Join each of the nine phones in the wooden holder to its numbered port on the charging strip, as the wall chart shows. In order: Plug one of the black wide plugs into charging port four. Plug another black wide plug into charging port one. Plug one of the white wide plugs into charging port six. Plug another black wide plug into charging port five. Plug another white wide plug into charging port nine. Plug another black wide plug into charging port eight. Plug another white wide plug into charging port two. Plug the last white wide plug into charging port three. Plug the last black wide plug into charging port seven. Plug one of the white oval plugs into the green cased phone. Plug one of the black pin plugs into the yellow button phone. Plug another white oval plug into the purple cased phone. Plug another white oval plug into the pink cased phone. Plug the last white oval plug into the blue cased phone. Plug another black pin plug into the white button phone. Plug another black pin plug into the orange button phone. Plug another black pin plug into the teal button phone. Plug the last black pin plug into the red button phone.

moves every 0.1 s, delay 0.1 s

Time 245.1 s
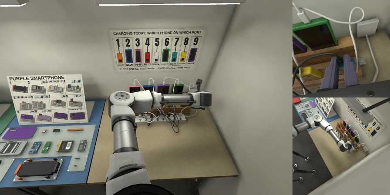C543 R566649405497566575600500504011e483593336 E497544

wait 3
R500501500500500500515
R500503500499500500511
R500505500
R500506500
hold
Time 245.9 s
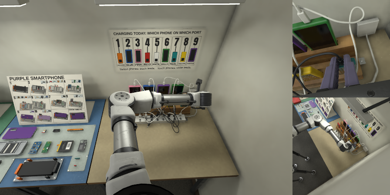C543 R566649405497566575600500504025e483594336 E497544

hold
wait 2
R499504500
hold
R500503500
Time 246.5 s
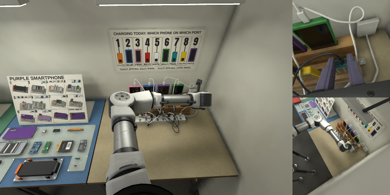C543 R566649405497566575600500504022e483594336 E497544

hold
R500501500
R500499497499500500500
R500496493499500500505
R498490487498500500500
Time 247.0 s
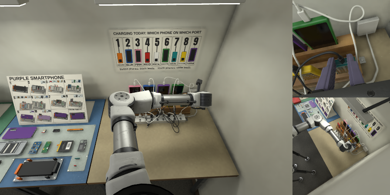C543 R566649404497567574600500504022e482593336 E497544

R493485481496501500511e487489498
R483484476491502500500e476486494
R472486472486503500518e466486490
R460491468479503500500e458488485
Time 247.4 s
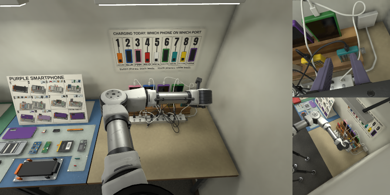C543 R559643394499575566600500502041e473588334 E497544

R451497466474504500500e454491480
R446503465471505500500e455495477
R445508465471505501500e459499475
R445514466473505502500e465504476
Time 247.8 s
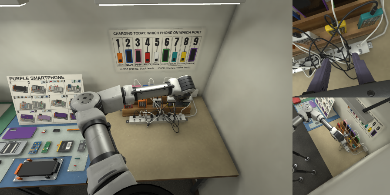C543 R538643379501595533600500495041e454586324 E497544

R447520467475504502505e470507477
R449526469477504502500e474509478
R452530472479503502500
R459533478483502502500
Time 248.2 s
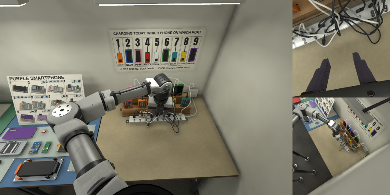C543 R516653366500600500599500489046e442590315 E497544

R469534486487502502497
R481535496492502501500
R490535504496501501500e505513501
R496531508498500501500
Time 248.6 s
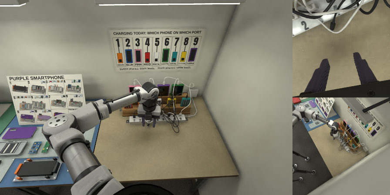C543 R508665363499599487599499487046e440595312 E497544

R500526509
R501519507
R500512505
R500505503
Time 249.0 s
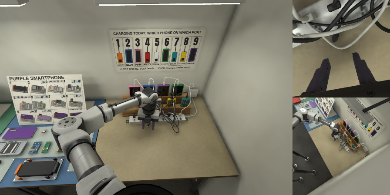C543 R507676366498599486599500487043e444601313 E497544

hold
R501500500
hold
R500501500501500500493
R500502502503498500500
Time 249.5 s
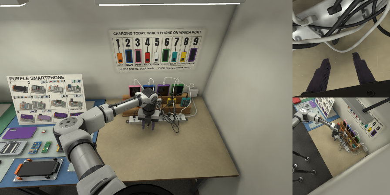C543 R507676367498599487599500487043e444601314 E497544

R500504504505496499500
R500505505505495499493
R500505505506495499500
R501505505506496500500
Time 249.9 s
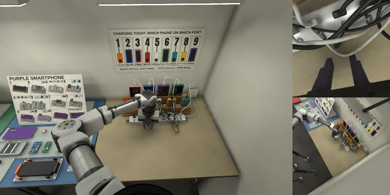C543 R508678368500600493600500492031e443602312 E497544

R501504505506496500500
R501504505504497500500
R500503505e500500500
R500502506e502497503
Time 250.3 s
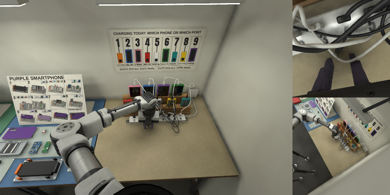C543 R508680370500600500600500497031e442604311 E497544

R500500506
R501500506
R501500506
R501500506
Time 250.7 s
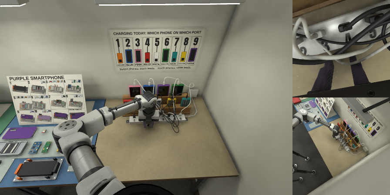C543 R508680373500600500600500497030e443603312 E497544

R500500506
R500500504
hold
hold
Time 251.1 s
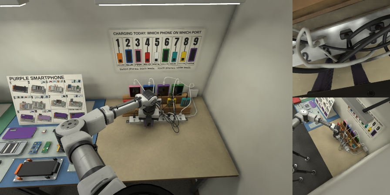C543 R508680375500600500600500497031e445603313 E497544

R500500500500500500470
hold
hold
hold
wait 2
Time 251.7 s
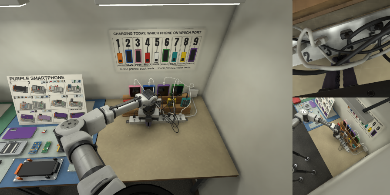C543 R508680375500600500600500497008e445603314 E497544

hold
hold
R500500498
R498498495
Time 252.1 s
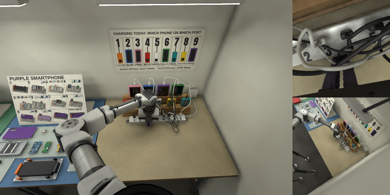C543 R508680375500600500600500497008e445603314 E497544

R495494490
R492490485
R486488482
R481486479e479490480
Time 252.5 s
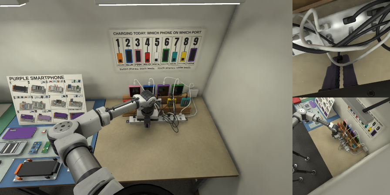C543 R505677370500600500600500497008e441602310 E497544

R475484477500500500500e476487475
R471482478e475487472
R471477484502500500500e477486472
R474470492505500500500e480483473
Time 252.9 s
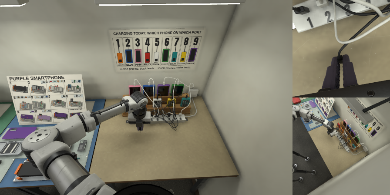C543 R495669361500600501600500497008e431598300 E497544

R480461502509499500500e483481477
R485453512512499500500e487480482
R489450523517499500500e490482484
R489452532522498499500e491486484
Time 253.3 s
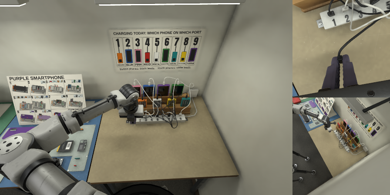C543 R487652363500599516600500498008e424590290 E497544

R487460541528498499500e493496484
R486469548531498500500e494508484
R484482551532497501500e497521487
R484495550530497501500e500530490
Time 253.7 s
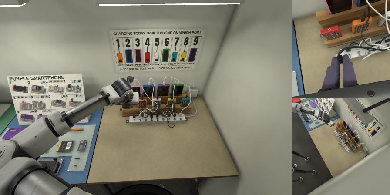C543 R480636384499582558600500502008e421590283 E497544

R487507542524498500500e503533494
R491514533517499500500
R495516521510499501500
R498515511
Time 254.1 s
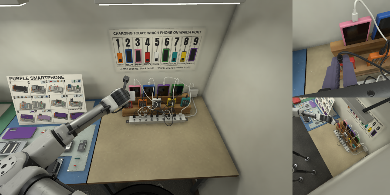C543 R476639398497565576600500504008e422599282 E497544

R499511504501500500500
R500507501
hold
hold
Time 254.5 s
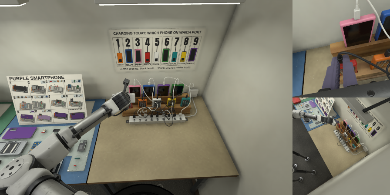C543 R476643399497563578600500504008e423604282 E497544

hold
R501501500
R502502500
R502503500
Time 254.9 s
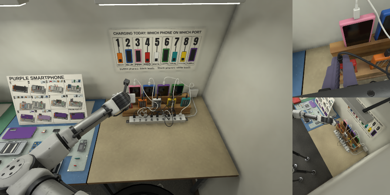C543 R476643399497563577600500504008e423604282 E497544

R501503500
R500504500
R500504501
R500504502
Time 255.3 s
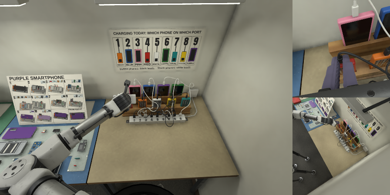C543 R477645400497563577600500504008e424606282 E497544

R500503503
R500503503
R500503502
R500503500
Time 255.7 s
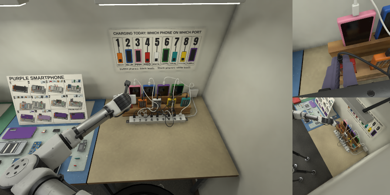C543 R477646401497563577600500504008e424606283 E497544

R500504499
R500506499
R500507500
R500507501
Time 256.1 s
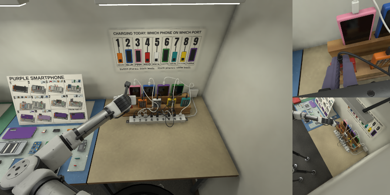C543 R477647400497563578600500504008e424607283 E497544

R500508500
R500510500
R500511500e501501501
R500511501e501500502
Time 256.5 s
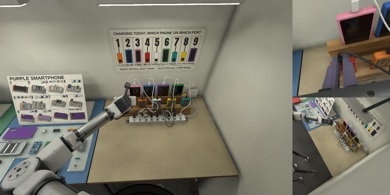C543 R477648400497562578600500504008e425609282 E497544

R500510501e501500502
hold
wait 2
R500501501500500500500
hold
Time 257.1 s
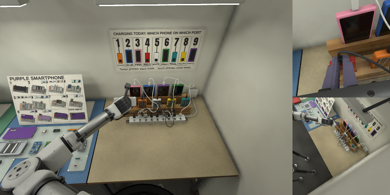C543 R477649400497562578600500504008e425609282 E497544

hold
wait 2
R500500500
hold
hold
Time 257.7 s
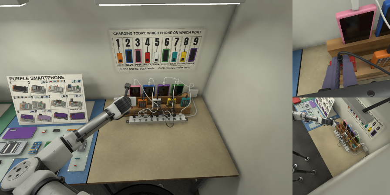C543 R477649400497562578600500504008e425609282 E497544

hold
R500501501500500500515
R500503501499500500511
R500506501
R500507501
R500507500
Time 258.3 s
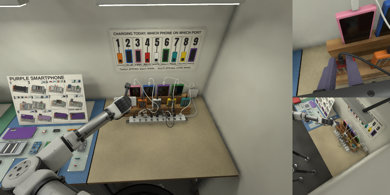C543 R477649401497562578600500504019e425609283 E497544

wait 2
R500506500
hold
R500505500
R500504500
R500502498
R500499494
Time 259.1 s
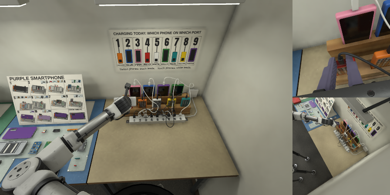C543 R477649400497562578600500504019e425609282 E497544

R501494487
R503488481
R505486474e492492485
R508488468
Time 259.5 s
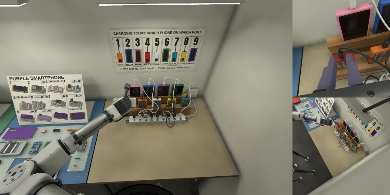C543 R478645394497563578600500504019e422607277 E497544

R512494465499500500500
R517500465498500500500
R522509466497500500500e500507492
R526516468496500500504e503510498
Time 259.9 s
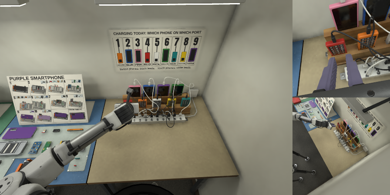C543 R482643381497563577600500504019e421608271 E497544

R528522473496500500500e506514504
R529525477495500500500
R527526483495500500500
R523525491496500499504
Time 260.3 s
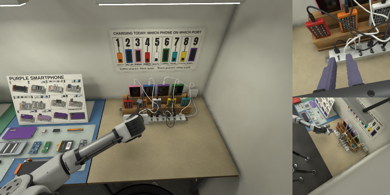C543 R495652368497569573600500504023e424615273 E497544

R518524500498500500497
R513521507
R510518510e509508512
R507515510
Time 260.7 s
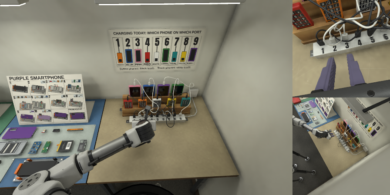C543 R502662369497570571600500504020e429621278 E497544

R505510508
R503506505
R501503502
R500501501
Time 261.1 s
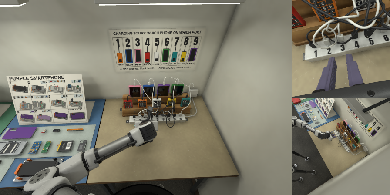C543 R504666372497570571600500504020e430622280 E497544

hold
R500500500
R500500500
R500500504
R500500510500500500497
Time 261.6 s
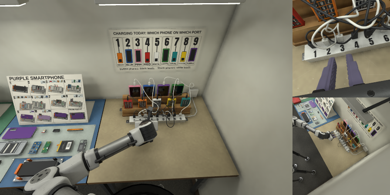C543 R504666372497570571600500504020e431623281 E497544

R501501517500500500507
R502501521500500500505
R501500523e506497515
R500500523e505495515
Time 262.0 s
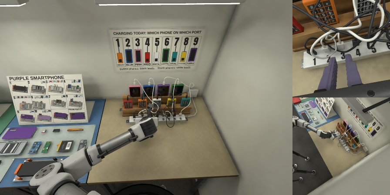C543 R505666378497570571600500504017e433623285 E497544

R500500520
R500501516
R500500512
R499500509
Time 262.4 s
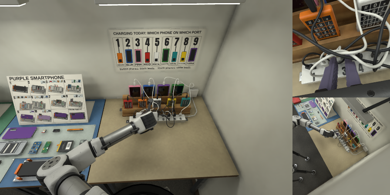C543 R505667387497570571600500504015e435621291 E497544

R500500505500500499503
R500500502500500499503
R500500501500500500503
R500500501500500500495
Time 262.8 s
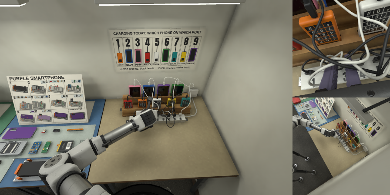C543 R505667389497571571600500504016e436622291 E497544

hold
hold
hold
hold
hold
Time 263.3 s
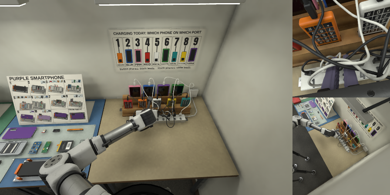C543 R505667389497571571600499504010e436622291 E497544

hold
R499501500
R499503500
R500505500
R500505500
R500505501
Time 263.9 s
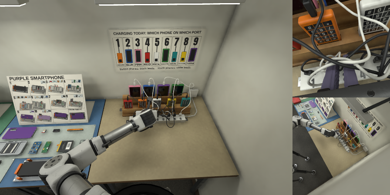C543 R505668389497571571600499504010e436622291 E497544

R499505500
R500507500
R500509500
R500509500
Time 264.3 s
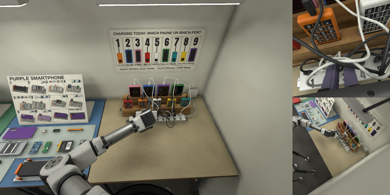C543 R505668390498570572600499504010e436623291 E497544

R499509500
R500500500499500500500
hold
hold
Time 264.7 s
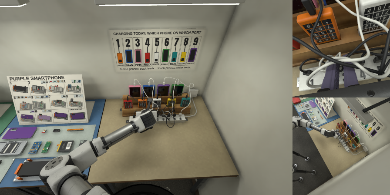C543 R505668389498570572600499504010e436623290 E497544

hold
hold
hold
R499499500499499501500
R499498500499499501505
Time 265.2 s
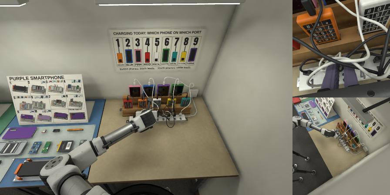C543 R505668389497570571600499504010e436623291 E497544

R500498500
R500497500500500500508
R500496496
R500496490
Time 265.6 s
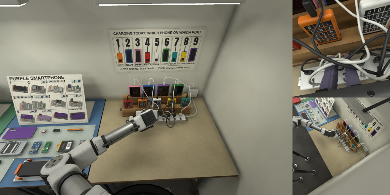C543 R505667389496571571600500505018e436622291 E497544

R501497481
R502497474500500501500e493500487
R506497471e494501489
R512498473e498504493
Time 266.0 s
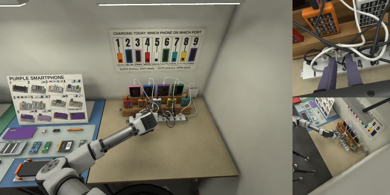C543 R505665380496571571600501505018e433623286 E497544

R524499478e507509503
R534499483e516512514
R541500486e523514521
R543501490e527515524
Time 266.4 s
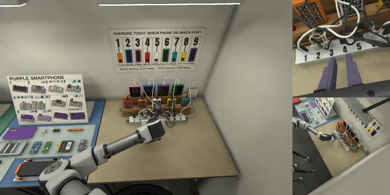C543 R514665372496570571600501505018e437626288 E497544

R540501497e529513525
R536502503e528510524
R531502510e526507522
R527503512e524505519
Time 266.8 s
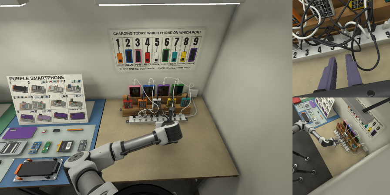C543 R533665371496571571600501505018e451632301 E497544

R520502511
R513501507
R507500503
R502500501
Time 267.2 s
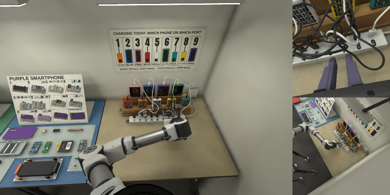C543 R540666374496571571600501505018e457633305 E497544

hold
hold
hold
R500500506
R501500513500500499503
